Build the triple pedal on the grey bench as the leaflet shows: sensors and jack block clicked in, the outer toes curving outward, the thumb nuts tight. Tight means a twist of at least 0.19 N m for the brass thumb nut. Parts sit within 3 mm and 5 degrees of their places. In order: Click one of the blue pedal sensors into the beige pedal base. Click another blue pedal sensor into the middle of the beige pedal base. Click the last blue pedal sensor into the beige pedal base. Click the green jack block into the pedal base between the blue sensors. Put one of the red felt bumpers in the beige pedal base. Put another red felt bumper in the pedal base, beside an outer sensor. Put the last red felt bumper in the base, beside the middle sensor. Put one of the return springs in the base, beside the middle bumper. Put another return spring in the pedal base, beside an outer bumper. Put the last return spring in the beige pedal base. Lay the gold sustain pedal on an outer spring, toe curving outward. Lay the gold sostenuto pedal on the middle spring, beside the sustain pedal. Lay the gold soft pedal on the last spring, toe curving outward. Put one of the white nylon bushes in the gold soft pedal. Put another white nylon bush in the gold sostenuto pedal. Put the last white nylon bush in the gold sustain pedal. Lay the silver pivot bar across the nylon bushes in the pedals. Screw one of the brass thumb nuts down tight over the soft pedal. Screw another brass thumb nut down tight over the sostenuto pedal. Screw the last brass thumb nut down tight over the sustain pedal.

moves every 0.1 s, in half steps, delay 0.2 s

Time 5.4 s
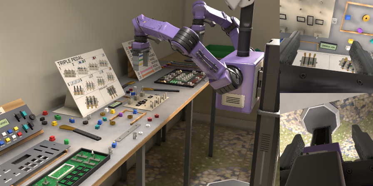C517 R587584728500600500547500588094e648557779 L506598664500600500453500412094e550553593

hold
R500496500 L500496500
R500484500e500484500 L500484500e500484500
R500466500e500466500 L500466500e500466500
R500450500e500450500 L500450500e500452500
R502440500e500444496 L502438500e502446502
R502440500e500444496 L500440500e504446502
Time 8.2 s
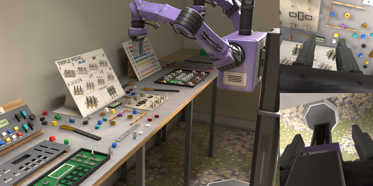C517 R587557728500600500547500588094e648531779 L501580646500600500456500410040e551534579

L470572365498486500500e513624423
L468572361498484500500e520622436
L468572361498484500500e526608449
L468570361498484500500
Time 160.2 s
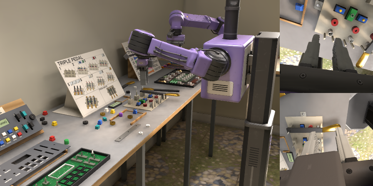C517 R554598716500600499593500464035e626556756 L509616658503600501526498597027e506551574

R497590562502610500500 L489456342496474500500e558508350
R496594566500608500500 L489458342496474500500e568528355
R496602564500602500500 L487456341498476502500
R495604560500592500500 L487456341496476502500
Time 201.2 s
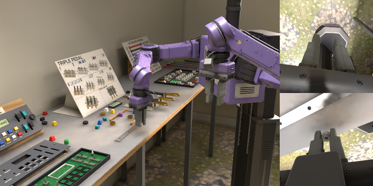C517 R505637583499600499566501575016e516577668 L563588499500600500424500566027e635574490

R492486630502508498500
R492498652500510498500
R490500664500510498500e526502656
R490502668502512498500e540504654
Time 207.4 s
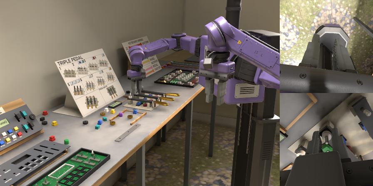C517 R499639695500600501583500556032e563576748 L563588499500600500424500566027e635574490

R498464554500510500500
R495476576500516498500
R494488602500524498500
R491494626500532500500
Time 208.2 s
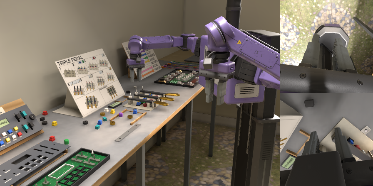C517 R498631728500600500595500531032e578577752 L563588499500600500424500566027e635574490

R493512622502532500500
R495518594502522500500
R497528560502514500500
R496530534502508500500
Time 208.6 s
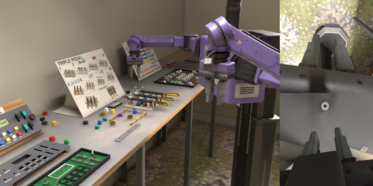C517 R497632749500600500599500512032e581578752 L563588499500600500424500566027e635574490

R498522514
hold
hold
hold
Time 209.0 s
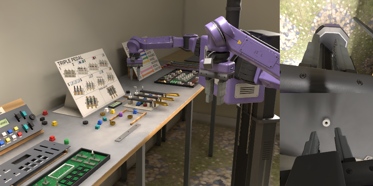C517 R496637755500600500600500507032e580578752 L563588499500600500424500566027e635574490

R500518502
R500538504500502500500
R499558506
R500562504
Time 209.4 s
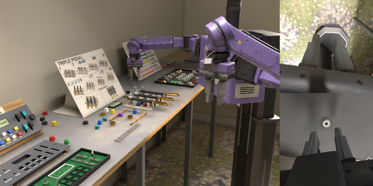C517 R496638755500600500600500507032e580578752 L563588499500600500424500566027e635574490

R502554502
R502538500
R502520500
R500508500
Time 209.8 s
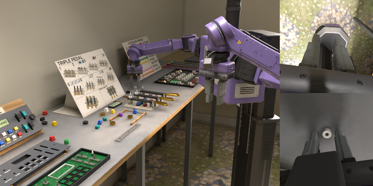C517 R496649756500600500600500506032e579579752 L563588499500600500424500566027e635574490

hold
hold
R500500500
R500500500500500502480
hold
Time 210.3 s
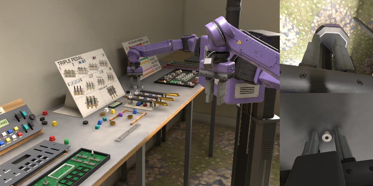C517 R496651756500600500600500506032e578579752 L563588499500600500424500566027e635574490

hold
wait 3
R500478500
R500454498
R501432492
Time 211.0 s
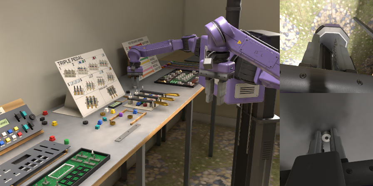C517 R496651756499600500600501506017e579579752 L563588499500600500424500566027e635574490

R504426486e510490503
R507430477500498498500
R510442467500494498500
R511458457500490498500
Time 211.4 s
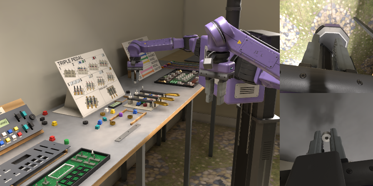C517 R497639755499600500600501506017e581578752 L563588499500600500424500566027e635574490

R513470445500484498500
R519484430500476500500
R523492410498466500500
R530498387498454500500
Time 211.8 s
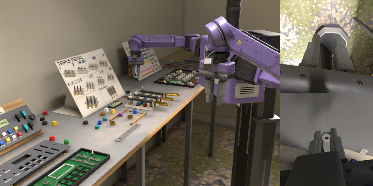C517 R498631748500600501599500512017e583577752 L563588499500600500424500566027e635574490

R532500367498446498500
R532504369500448498500
R528506387500458498500
R521510422498474500500
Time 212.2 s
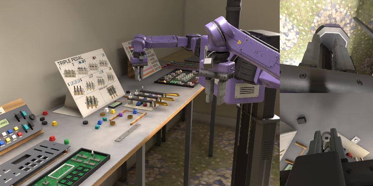C517 R503630728499600501593500537017e584578752 L563588500500600500424500566027e635574490

R513512455498486500500
R506510481498494500500
hold
hold
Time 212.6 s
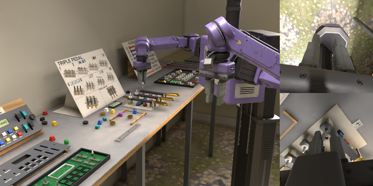C517 R507632712500600501584500555017e581577752 L563588499500600500424500566027e635574490

hold
hold
R500502500
R500504500
R500508500
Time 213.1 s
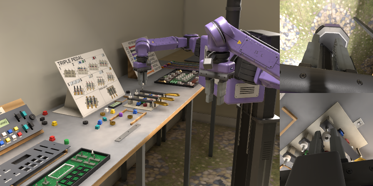C517 R507633711500600500583500556017e581577752 L563588499500600500424500566027e635574490

R500510500
R500510500
R500510500
R500510500
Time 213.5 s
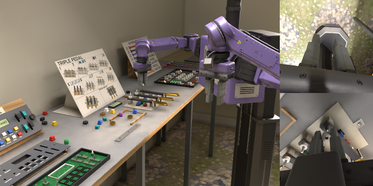C517 R507634711500600500583500556017e581577752 L563588499500600500424500566027e635574490

R500512500
R500512500
R500512500
hold
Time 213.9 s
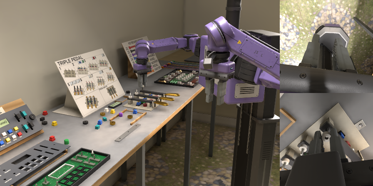C517 R507636711500600500583500556017e581578752 L563588499500600500424500566027e635574490

hold
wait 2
R500500502498498500500
R502502502
R502506502
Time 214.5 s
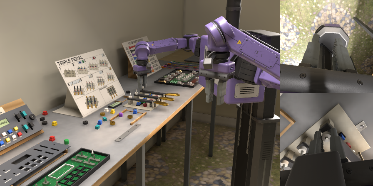C517 R507637711500600500583500556017e581578752 L563588499500600500424500566027e635574490

R500508500
R500510500
R500512500
R500514500
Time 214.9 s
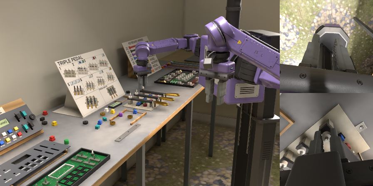C517 R508638712500600500582500557017e581578752 L563588499500600500424500566027e635574490

R500512500
R500510500
R500508500
hold
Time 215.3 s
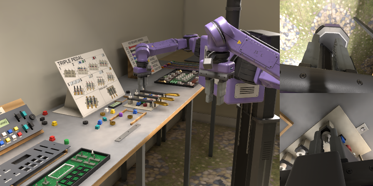C517 R508641711500600500582500557017e581578752 L563588499500600500424500566027e635574490

hold
R500502500500500500510
R500502500500500500506
hold
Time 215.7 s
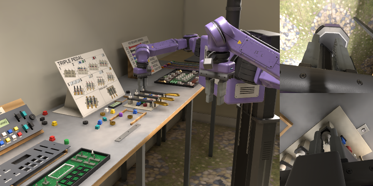C517 R508641711500600500582500557017e581578752 L563588499500600500424500566027e635574490

hold
hold
hold
R500478498
R499456492500500500513
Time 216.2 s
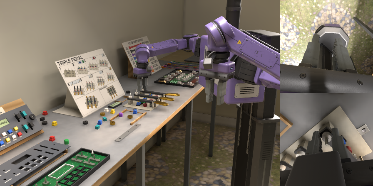C517 R508641711500600500582500557023e581578752 L563588499500600500424500566027e635574490

R496442465500504500500
R492448433500510500500
R487466392500518500500
R484484363500526500500
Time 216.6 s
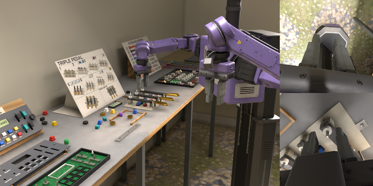C517 R507635710500600500583500556036e580578752 L563588500500600500424500566027e635574490

R483496343500532500500
R481500337500536500500e362482443
R482500335498540500500
R484500335498544500500
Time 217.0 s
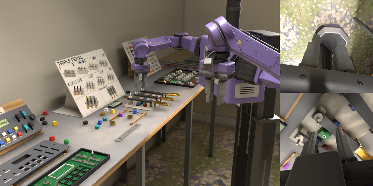C517 R504631683500600501591500541036e556573745 L563588499500600500424500566027e635574490

R482500335498546500500
R482500335498548502500e386504379
R482500333498548502500e400514373
R482500333498546502500
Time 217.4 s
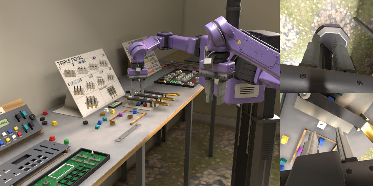C517 R500631654500600501599499514036e532572727 L563588500500600500425500566027e635574490

R482500333498546502500
R482500335498544502500
R482500335498542502500
R481502337496538502500
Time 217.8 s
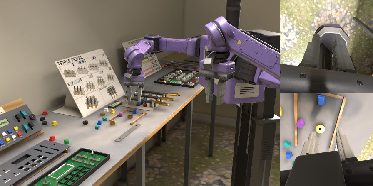C517 R497631627500600501599500489036e520574707 L563588499500600500424500566027e635574490

R482508345496532502500
R484518363498526502500
R488530402498518502500
R491536442498512502500
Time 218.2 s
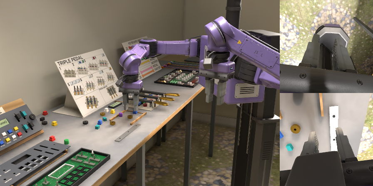C517 R493631594501600500593500463036e515575672 L563588499500600500424500566027e635574490

R495526477
R497514496
hold
hold
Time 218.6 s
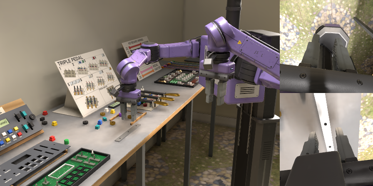C517 R492636584501600500590500456036e516578664 L563588499500600500425500566027e635574490

hold
R498518500
R496536502
R496558502
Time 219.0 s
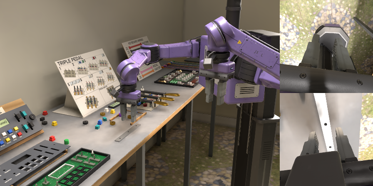C517 R492637584500600500590500456036e516578665 L563588499500600500424500566027e635574490

R498564502
R500558500
R500540500e504528498
R500522500
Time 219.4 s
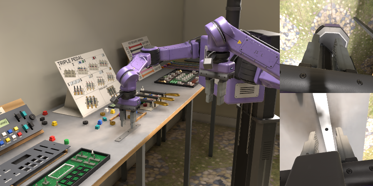C517 R491645584500600500590500456036e517583664 L563588499500600500424500566027e635574490

hold
hold
hold
R500500500500500500464
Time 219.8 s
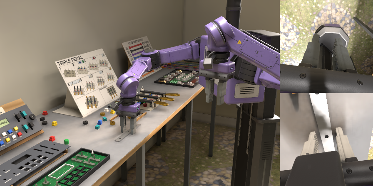C517 R491651584500600500590500456036e518587664 L563588499500600500424500566027e635574490

hold
hold
hold
hold
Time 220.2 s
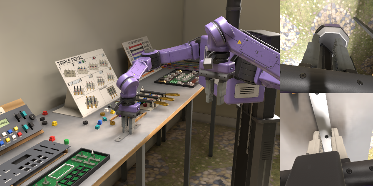C517 R491651584500600500590500456021e518587664 L563588499500600500424500566027e635574490

hold
R500476502
R500450504
R501422512
R503410525
R503418545
R504436567
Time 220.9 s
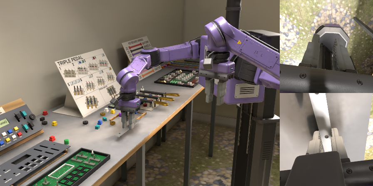C517 R491644585500600500590500456021e517583665 L563588499500600500424500566027e635574490

R505464595
R508484620
R509496642e510500636
R511500656e524502648
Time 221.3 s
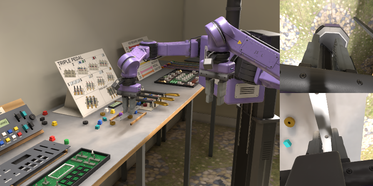C517 R492631595499600499590500457021e515576677 L563588499500600501424500566027e635574490

R510500664e540502650
R510500666
R510500666
R512500667
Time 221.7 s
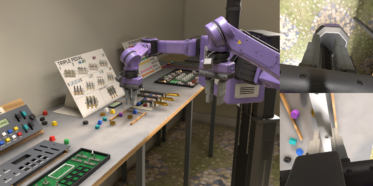C517 R494631626499600499590500456021e522576710 L563588499500600501424500566027e635574490

R512500665
R512500665
R512500665
R511502662
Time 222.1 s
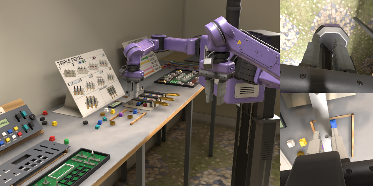C517 R496631652499600499590500457021e534575728 L563588499500600501424500566027e635574490

R510502650
R509504630
R505508593
R503514557
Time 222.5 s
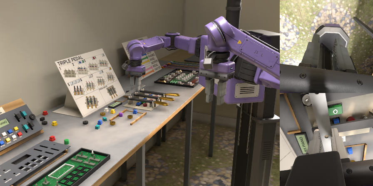C517 R499631684500600499590500456021e559574746 L563588500500600500424500566027e635574490

R501512526
R501506510502500500500
hold
hold
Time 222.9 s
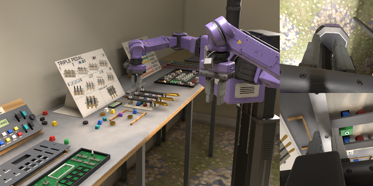C517 R499633694500600500590500457021e564575748 L563588499500600500424500566027e635574490

hold
hold
R498502500
R498504500
R498508500
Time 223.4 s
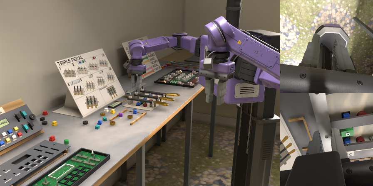C517 R499633694500600500590500457021e564575748 L563588499500600500424500566027e635574490

R500510500
R500512500
R502512500
R500512500
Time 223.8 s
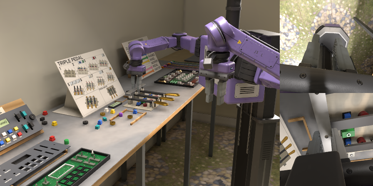C517 R499634694500600500590500457021e563575748 L563588499500600500424500566027e635574490

R500512500
R500512500
R500514500
R500514500
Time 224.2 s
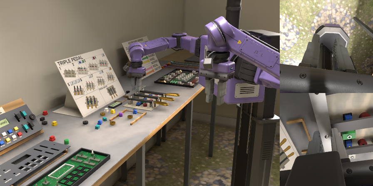C517 R499637694500600500590500457021e563575748 L563588499500600500424500566027e635574490

R500512500
hold
R500506500
hold
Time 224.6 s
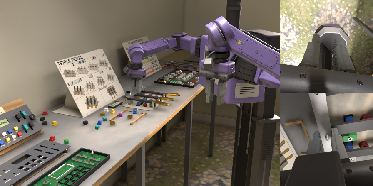C517 R499639694500600501590500457021e563576748 L563588499500600500424500566027e635574490

hold
R500500500500500500500
hold
hold
hold
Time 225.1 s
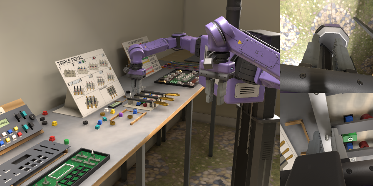C517 R499639694500600501590500457021e563576748 L563588499500600500424500566027e635574490

hold
hold
hold
hold
R500500500500500500510
R500500500500500500506
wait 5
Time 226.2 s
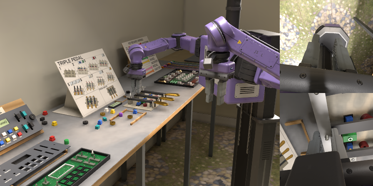C517 R499639694500600501590500457023e563576748 L563588499500600500424500566027e635574490

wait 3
R500484498498500500500
R497468496498500500507
R485458478498494500500
R469462456500484500500
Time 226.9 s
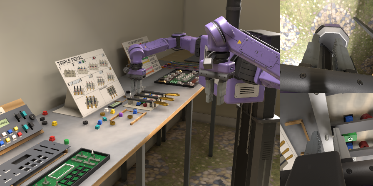C517 R499638694500600501590500457027e563575748 L563588499500600500424500566027e635574490

R447474423500468500500
R430488399500456500500
R418496381500442500500
R411498372500432502500
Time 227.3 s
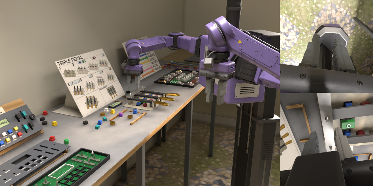C517 R492631685500600500595500468034e550573742 L563588500500600500424500566027e635574490

R409498368500426502500
R409500368500424502500e402496379
R411502370500428502500
R416506377498434502500
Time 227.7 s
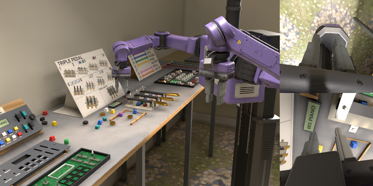C517 R478631665501600500600499504034e533571728 L563588499500600500424500566027e635574490

R428514395498448502500
R443524419498462502500
R464534447500474502500
R479536473500484502500
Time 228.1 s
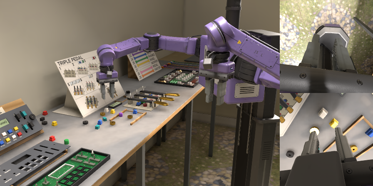C517 R463632643501600500590499544034e519571704 L563588499500600500424500566027e635574490

R491528491500492502500
hold
hold
hold
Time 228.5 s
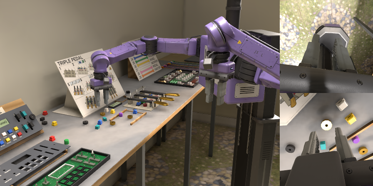C517 R458638636501600500583499555034e516573695 L563588499500600500424500566027e635574490

R502516502500500502506
R502534502
R502552502
R500556502
